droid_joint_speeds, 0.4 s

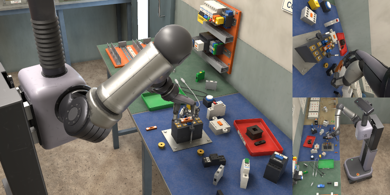R joints 138 20 36 127 77 69 -77, 434 -127 126, -10 -38 -92, 97 -25 0, 25, tips 13 13 91, 13 66 92, 6 37 55, -8 35 48. Torso joints 801. Base. Camera -148 -757 792, 46 70 -55, 83 -55 0

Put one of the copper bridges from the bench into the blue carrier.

[-0.28, -0.22, 0.03, -0.41, 0.01, -0.06, -0.06, 0.88, 0.001, 0.003, -0.001, 0.001, -0.006, -0.002, 0.000, 0.003, -0.004, 0.000, 0.003, -0.002, 0.000, 0.000, 0.000, 0.000]
